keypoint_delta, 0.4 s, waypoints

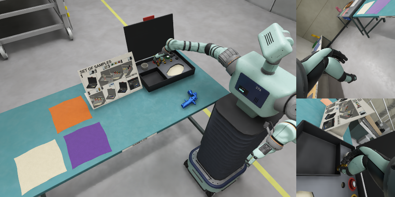R 80 1057 1320, 0 100 0, -100 0 6, 10, tips 13 28 104, 18 49 105, 3 52 105. L 467 876 408, 0 100 0, 85 0 52, 50, tips 13 -8 105, 18 -71 105, 4 -71 105. Base. Camera 1180, 0 75 66, 100 0 0

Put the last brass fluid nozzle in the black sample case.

R510531568490500501511500502t501512496i500492497m500496498 L500500500504500502496500498t500500500i500500500m500500500
